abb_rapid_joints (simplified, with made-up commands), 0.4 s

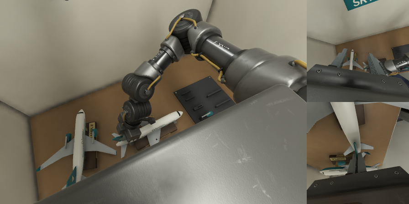R joints 77 11 -115 120 -45 -28 -86, 322 10 143, -2 41 -91, -100 -3 1, 3. L joints 151 1 -106 100 -72 28 -18, 485 16 638, 50 5 -87, -37 -89 -26, 62. Torso joints 945. Base. Head -26 61. Camera 110 -30 765, 44 -21 -87, -44 -90 0
T_ROB_R: MoveAbsJ [77.1,11.5,-115.4,120.2,-44.8,-28.3,-86.4], v10, fine, tool0;
T_ROB_R: g_MoveTo 2.7;
T_ROB_L: MoveAbsJ [150.6,0.6,-105.9,100.0,-72.3,28.0,-17.9], v10, fine, tool0;
T_ROB_L: g_MoveTo 61.9;
Set_torso [944.8];
Set_base [0.0,0.0,0.0];
Set_head [-25.8,60.7];

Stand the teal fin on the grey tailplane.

T_ROB_R: MoveAbsJ [75.5,11.7,-115.9,118.7,-43.8,-28.8,-88.6], v30, fine, tool0;
T_ROB_R: g_MoveTo 0.0;
T_ROB_L: MoveAbsJ [150.6,0.5,-106.0,99.9,-72.3,28.1,-17.9], v10, fine, tool0;
